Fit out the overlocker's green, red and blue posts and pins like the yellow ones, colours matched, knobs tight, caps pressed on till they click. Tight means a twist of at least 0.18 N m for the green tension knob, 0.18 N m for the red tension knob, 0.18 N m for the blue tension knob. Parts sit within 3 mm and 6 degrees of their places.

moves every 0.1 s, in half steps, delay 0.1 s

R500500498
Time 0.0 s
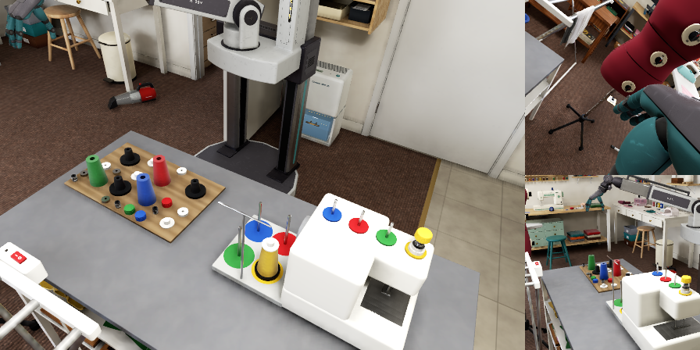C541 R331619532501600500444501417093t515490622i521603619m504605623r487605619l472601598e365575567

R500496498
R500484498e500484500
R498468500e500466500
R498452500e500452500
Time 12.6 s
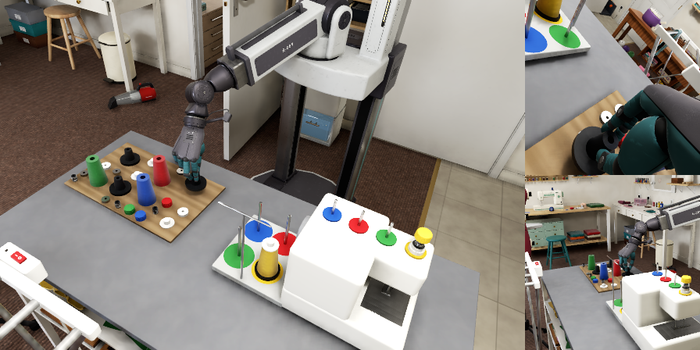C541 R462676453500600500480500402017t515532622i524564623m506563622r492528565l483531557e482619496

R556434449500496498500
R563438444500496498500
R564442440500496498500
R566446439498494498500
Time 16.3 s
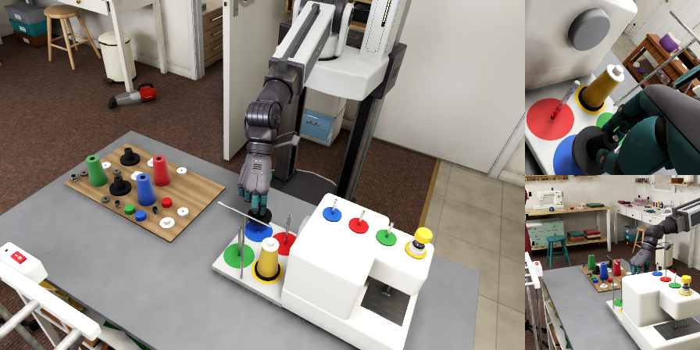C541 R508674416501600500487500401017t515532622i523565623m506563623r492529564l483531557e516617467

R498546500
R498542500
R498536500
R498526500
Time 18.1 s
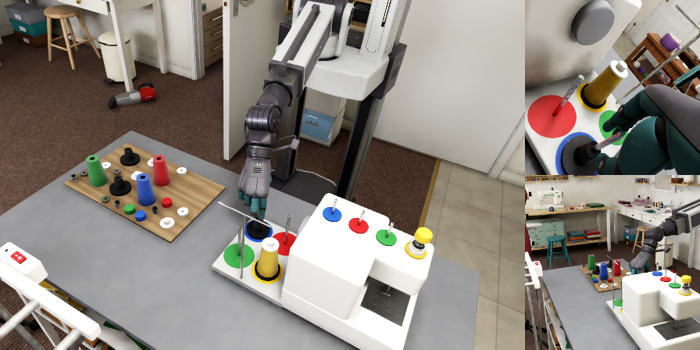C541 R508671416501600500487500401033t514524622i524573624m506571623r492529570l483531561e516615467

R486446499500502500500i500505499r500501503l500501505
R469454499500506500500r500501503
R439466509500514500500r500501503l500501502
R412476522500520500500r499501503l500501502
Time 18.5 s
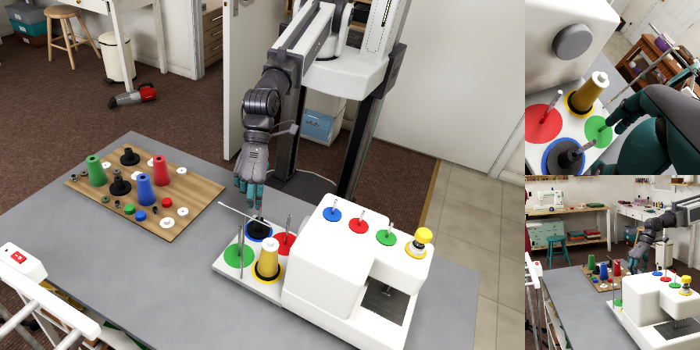C541 R501661417501600500482500402045t515518622i524578623m506577623r492531574l482532566e512607468

R399486537500524500500r499501503l500501502
R399494547500526500500l500501502
R402500556500526500500r500500502l500500502
R404506562500524502500
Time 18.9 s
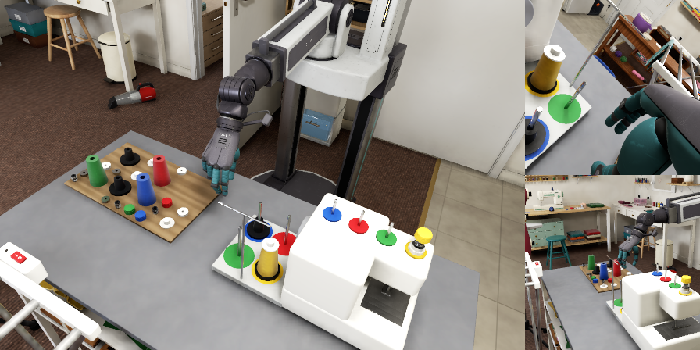C541 R481659426502600499465500406046t515517622i524578623m506577623r491532577l482533568e499606475

R406510566502524502500
R407510568502526502500l500500502
R409512569502526502500
R412514573500526502500
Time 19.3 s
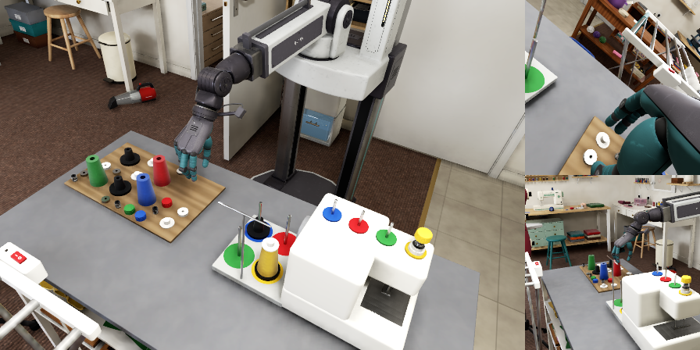C541 R461661440501600499449500414046t515517622i524578623m506577623r491531578l482532570e488607485

R412516573500524502500
R414516573502524502500
R414518573502526500500
R414518573502526500500
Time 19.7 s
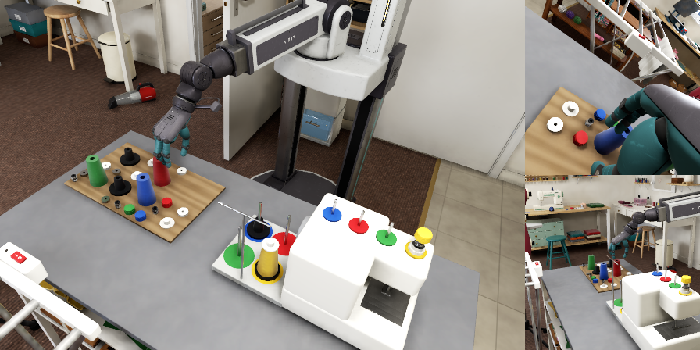C541 R444664456501600499434500425046t515517622i524578623m506577623r491531579l482532570e477610495

R412516573502526502500
R411516571500526502500
R411518571500526502500
R413520571502524502500
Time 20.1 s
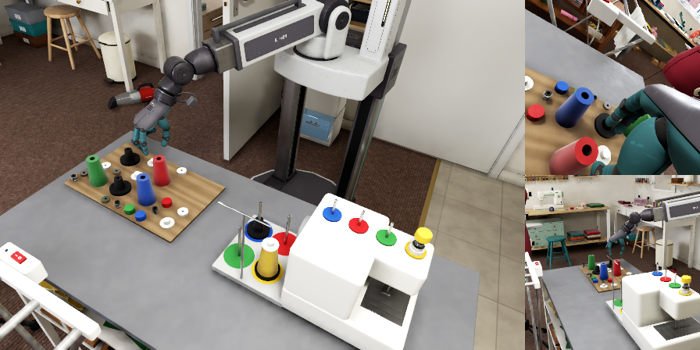C541 R425667471501600499421500438046t515517622i524578623m506577623r491531579l482532570e465612504

R413520571502524502500
R412524567502526502500
R415534560502524502500
R426542550502520502500
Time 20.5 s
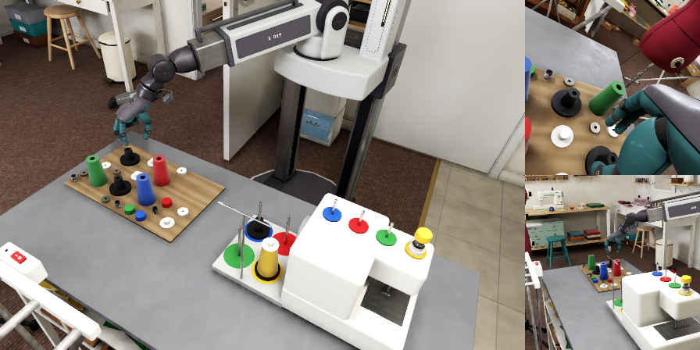C541 R407672485501600499412501453046t515517622i524578623m506577623r491531579l482532570e452617512

R451548533500512502500
R475548517
R491532506
hold
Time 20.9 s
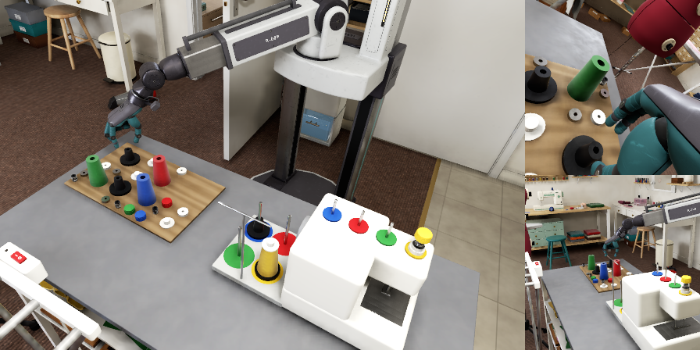C541 R400681490500600499409500458046t515517622i524578623m506578623r491531579l482532570e446624514

hold
hold
hold
R500512498t500502500i500498500m500499500
R500524498t500501500i500499500
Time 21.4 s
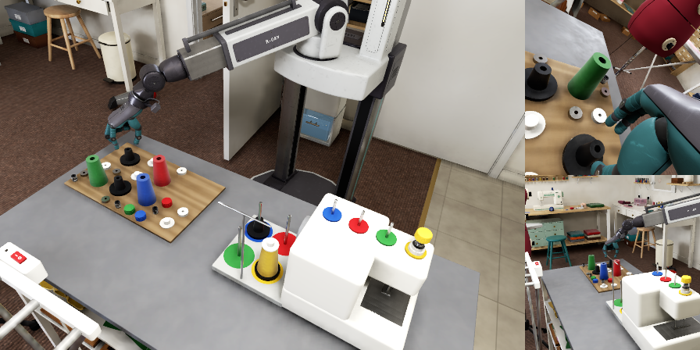C541 R400681490500600499409500458046t515517622i524578623m506577623r491531579l482532570e446625514

R500526498t501506499i500497500m500497500r500499498l501500499
R500524498t500501500i500499500m500499500r500500499l500500501
R500522498t500501500i500499500
R500520498t500505499i500497500m500497499r500500498l501500500
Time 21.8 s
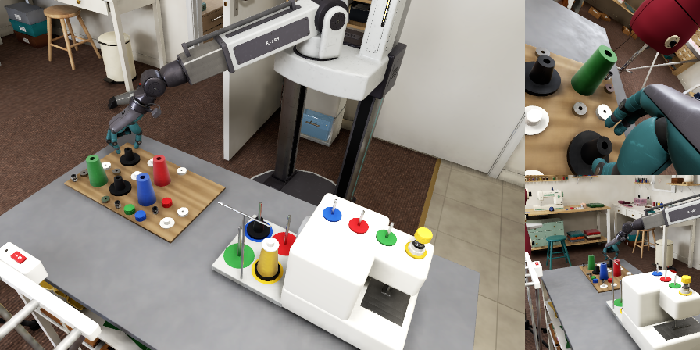C541 R401687490500600499409500458040t515521622i524576623m506575623r491531578l482532570e446629514

R500514500t500501500i500499500m501500500r500500499l500501501
Rt500505499i500497500m500497500r500499498l501500500
Rt500497501i500501500m500501501r500500501l500500501
Rr500500501l500500501
